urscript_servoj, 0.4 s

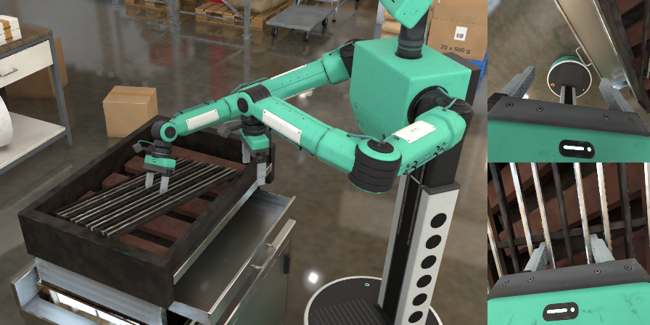R joints 61 25 -57 53 76 -63 -12, 817 -207 969, 30 42 -86, 49 -84 -23, 65. L joints 97 32 -88 99 -83 95 -113, 583 114 1210, 0 0 -100, 0 -100 0, 110. Torso joints 782. Camera 1018 1314 2017, -27 -81 -52, -95 32 1
servoj([1.0584, 0.4388, -0.9876, 0.9219, 1.3265, -1.1061, -0.2015]) # right
rq_move(105) # right
servoj([1.6997, 0.5623, -1.5408, 1.7268, -1.4499, 1.6510, -1.9692]) # left
rq_move(0) # left
set_torso([0.782])

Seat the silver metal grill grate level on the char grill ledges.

servoj([1.0944, 0.5045, -1.0396, 1.0788, 1.2561, -1.1088, -0.0584]) # right
rq_move(139) # right
servoj([1.7039, 0.5679, -1.5381, 1.7430, -1.4479, 1.6520, -1.9589]) # left
